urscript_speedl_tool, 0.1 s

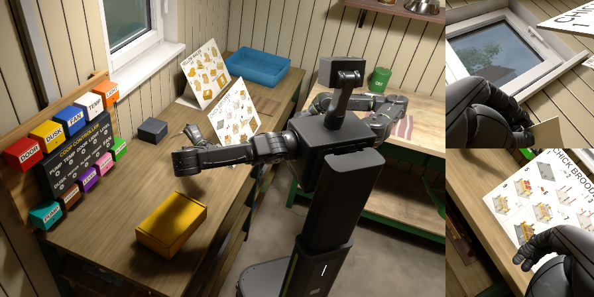R 428 1049 1430, -9 100 0, -100 -9 4, 44, tips 13 11 104, 20 67 105, 5 68 105, -8 34 56, -18 33 50. L -91 1014 1335, -44 55 71, 29 84 -46, 0, tips 13 -34 104, 20 -44 105, 5 -45 105, -9 -35 49, -18 -34 45. Base. Camera 1210, 4 64 77, 100 -6 0

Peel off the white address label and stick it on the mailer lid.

speedl(in_tool([0.000, 0.000, 0.000, 0.00, 0.00, 0.00]), a=5) # right
rq_move(116) # right
set_thumb([0.000, 0.000, 0.000]) # right
set_index([0.000, 0.000, 0.000]) # right
set_middle([0.000, 0.000, 0.000]) # right
set_ring([0.000, 0.000, 0.000]) # right
set_little([0.000, 0.000, 0.000]) # right
speedl(in_tool([0.000, 0.000, 0.000, 0.00, 0.00, 0.00]), a=5) # left
rq_move(254) # left
set_thumb([0.000, 0.000, 0.000]) # left
set_index([0.000, 0.000, 0.000]) # left
set_middle([0.000, 0.000, 0.000]) # left
set_ring([0.000, 0.000, 0.000]) # left
set_little([0.000, 0.000, 0.000]) # left
set_base([0.000, 0.000, 0.00])
